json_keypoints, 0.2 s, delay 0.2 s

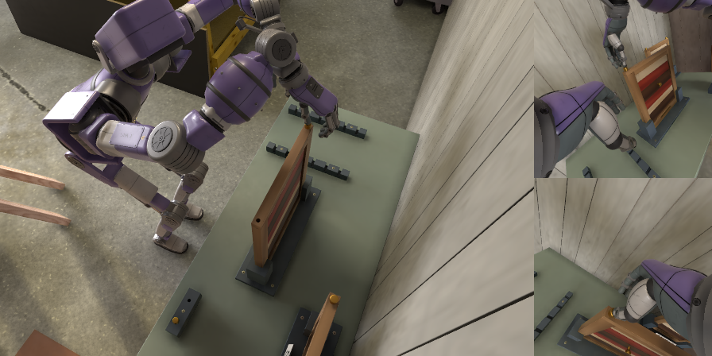R 631 -39 1118, 0 0 -100, 99 -11 0, 29, tips 15 25 125, 21 69 126, 4 69 125, -12 69 122. L 495 120 1044, 11 -37 -92, -79 53 -31, 58, tips 15 -10 124, 21 -84 126, 4 -84 126, -13 -84 122. Base. Camera 713 -639 1818, -17 50 -85, 95 32 0
{"right": {"points": [631.1, -38.9, 1237.9, 606.9, -35.8, 1117.9, 655.4, -41.2, 1117.9], "thumb": [14.9, 25.0, 124.5], "index": [21.2, 69.1, 125.7], "middle": [3.9, 68.5, 124.9], "ring": [-12.4, 69.3, 121.9]}, "left": {"points": [481.1, 164.1, 1154.2, 464.0, 140.7, 1031.4, 525.8, 99.1, 1055.7], "thumb": [14.9, -10.3, 124.4], "index": [20.8, -83.7, 125.8], "middle": [3.8, -83.7, 125.6], "ring": [-12.7, -84.1, 121.6]}, "base": [0.0, 0.0, 0.000]}

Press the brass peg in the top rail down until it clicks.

{"right": {"points": [632.5, -39.0, 1223.8, 608.4, -36.0, 1103.8, 656.8, -41.5, 1103.8], "thumb": [14.7, 25.1, 124.5], "index": [21.0, 69.1, 125.7], "middle": [3.9, 69.1, 124.9], "ring": [-12.4, 69.4, 121.8]}, "left": {"points": [481.8, 164.1, 1153.8, 464.5, 140.7, 1031.0, 526.6, 99.1, 1055.3], "thumb": [14.9, -10.4, 124.4], "index": [21.0, -83.1, 125.9], "middle": [3.9, -83.1, 125.7], "ring": [-12.6, -84.7, 121.7]}}
